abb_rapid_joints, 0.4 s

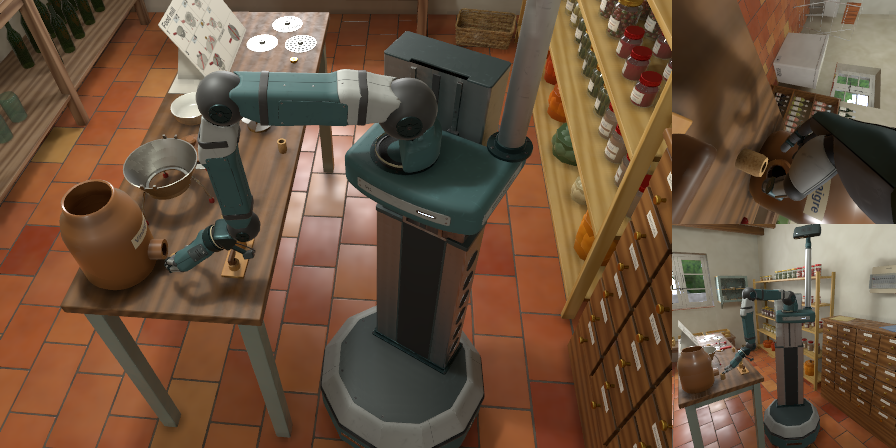R joints 54 76 106 -64 -67, 363 -466 68, -11 -81 -58, 99 -12 -2, 30, tips 15 16 125, 15 78 126, 6 44 74. Torso joints 870. Base. Camera 829 414 1186, -52 -41 -75, -57 82 -5
MoveAbsJ [54.3,75.9,106.3,-63.8,-67.5], vmax, fine, tool0;
g_MoveTo 29.8;
Set_thumb [14.9,16.1,124.7];
Set_index [15.1,78.3,125.7];
Set_middle [6.4,43.5,74.4];
Set_torso [870.2];
Set_base [0.0,0.0,0.0];

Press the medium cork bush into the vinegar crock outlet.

MoveAbsJ [54.8,77.0,105.1,-64.8,-67.3], vmax, fine, tool0;
g_MoveTo 30.0;
Set_thumb [15.0,16.5,124.7];
Set_index [15.2,77.7,125.7];
Set_middle [6.4,43.4,74.4];
Set_base [0.1,0.0,0.0];
